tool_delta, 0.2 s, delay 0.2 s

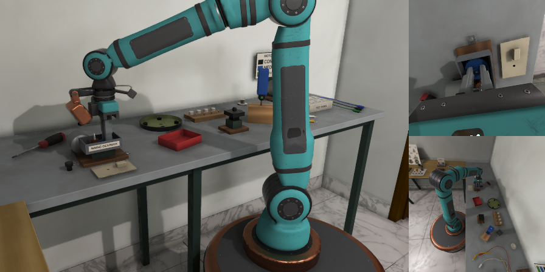R -295 369 993, 0 100 0, 56 0 -83, 16. Camera 435, 1 34 94, 100 -2 0

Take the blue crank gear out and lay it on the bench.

R500499473500500500484
